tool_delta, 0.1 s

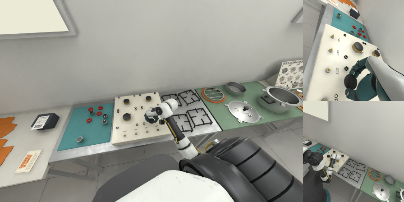R -1 643 376, 0 100 0, -95 0 31, 35, tips 15 21 124, 24 71 125, 7 70 125, -10 43 56, -22 42 51. Base. Head -26 49. Camera 760, 0 75 66, 100 0 0

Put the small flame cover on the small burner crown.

R497501499500500498485t502521495i499489498m500491497r500500500l501500500 B500500500
